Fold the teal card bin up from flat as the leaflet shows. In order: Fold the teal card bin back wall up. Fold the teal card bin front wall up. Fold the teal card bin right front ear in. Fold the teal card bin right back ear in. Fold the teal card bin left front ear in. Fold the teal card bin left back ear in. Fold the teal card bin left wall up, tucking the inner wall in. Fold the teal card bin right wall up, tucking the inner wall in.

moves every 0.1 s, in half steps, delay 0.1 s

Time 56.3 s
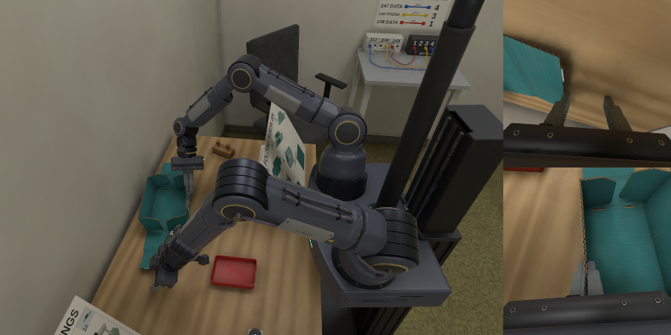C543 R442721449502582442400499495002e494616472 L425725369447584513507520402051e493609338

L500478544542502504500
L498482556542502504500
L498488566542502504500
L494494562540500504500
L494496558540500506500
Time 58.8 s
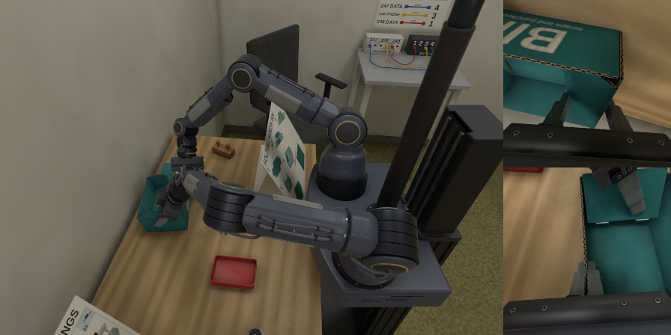C543 R441721449502582442400498495002e494616472 L421718420444583503506507400052e486631358

L504522488472500496500
hold
hold
L504518490508498498500e494514480
L502512492522500498500
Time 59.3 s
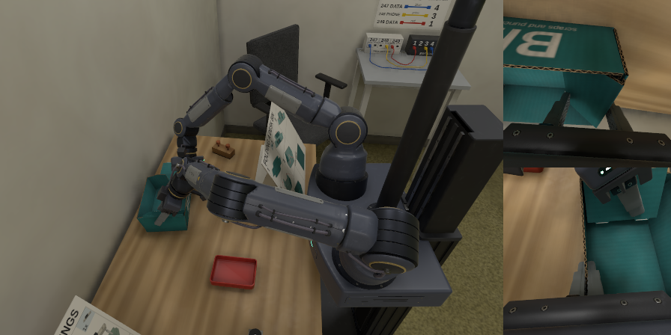C543 R441721449502582442400498495002e494617472 L421717420444583496506499400052e487632362

L500504492528502498500
L500496494528502500500
L502490494530500500500
L502488494530500502500
L500488494526500502500
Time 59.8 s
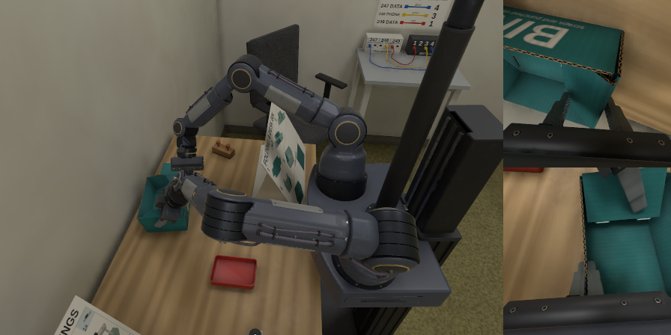C543 R441721449502582442400499494002e494616472 L420717419444581519505526404052e485631349

R500500498 L498490496520500500500
R488500496500504498500 L478492500512506500500
R472500494500510498500 L460496502504512502500
R468500492500512500500 L454498502500514502500
R468500490500512500500 L456500502500512500500
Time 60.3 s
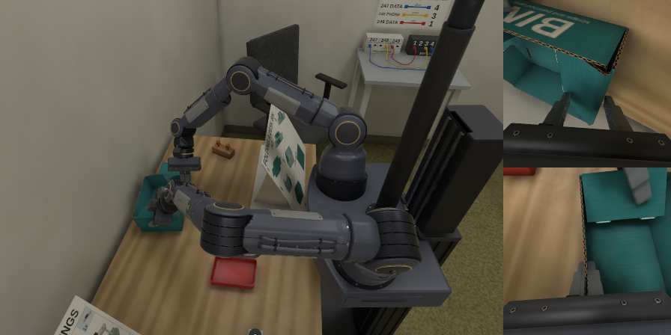C543 R437721448499582442400499501002e493618471 L413715419446578532499537407052e485634342

R470500492500510500500 L460500504500512500500
R474500494500508500500 L466500504500510500500
R482500494500508500500 L474500502500508500500
R486500494 L482498502
R492500496500502502500 L490498500502502502500
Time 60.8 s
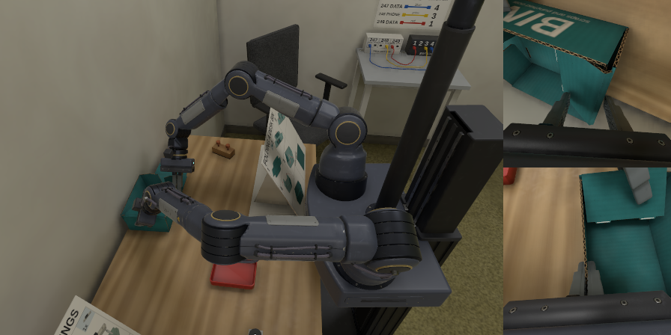C543 R430721447495582442400500509002e492621469 L405715420449578536492537407052e484642344

hold
hold
L502498500500500500500
hold
hold
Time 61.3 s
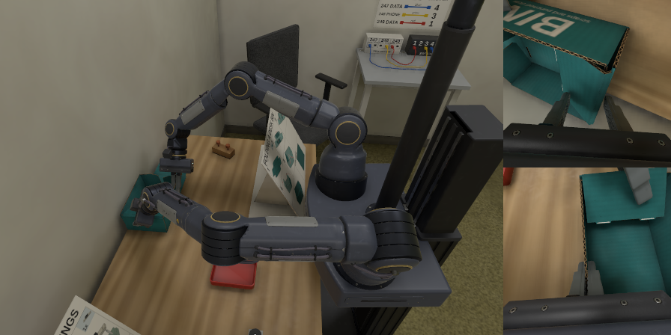C543 R430721447494582443400499509002e492621469 L404715420449578537491537408052e484642344

R492500498 L494498500
R484500500 L486500502498500500500
R488500500 L490510502484500502500
L500518504470500504500
L504518504462500504500
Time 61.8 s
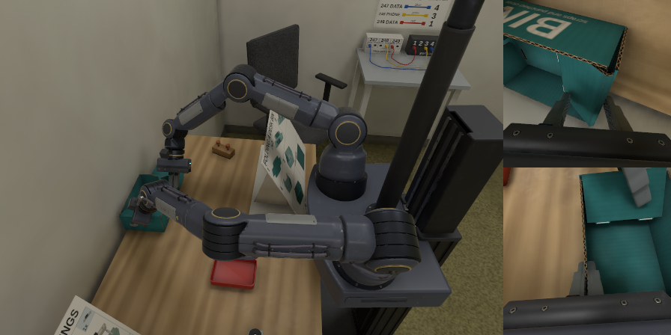C543 R428720447494582443400499510002e491623469 L402717420448581528490527404052e484643351

L502516502460500504500
L502514500460500504500
L502510498464500504500
R500500498 L502504496478500502500
hold
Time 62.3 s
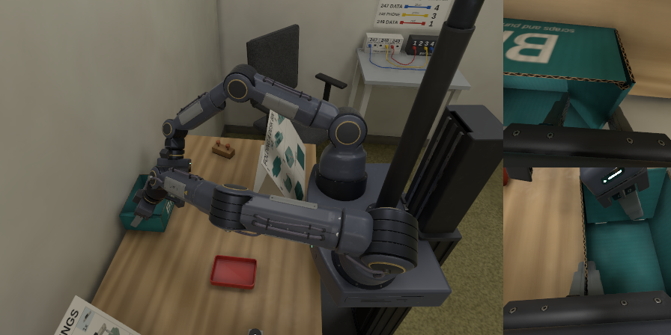C543 R428721447494582442400499510002e491623469 L402720421445584502490496401052e487645368

L502498496498500500500
hold
hold
L504498490498500502490e496504494
L504500484496500502490e496502492
L502502480496500500490e498502490
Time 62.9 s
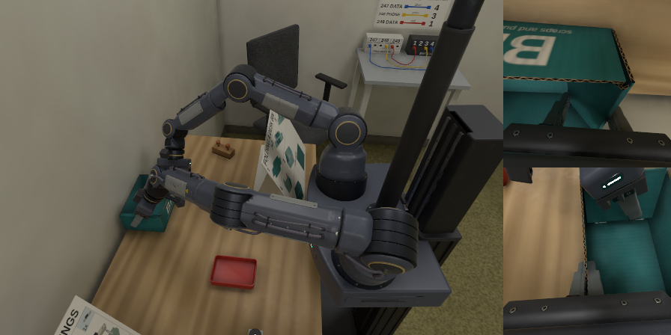C543 R428721447494582443400499510002e491623469 L402721420445583501490494401052e487645367

L500506480494500500500e500506496
L500510480494500500467
L500508482494500502500
L502508488
L502510494498500500500
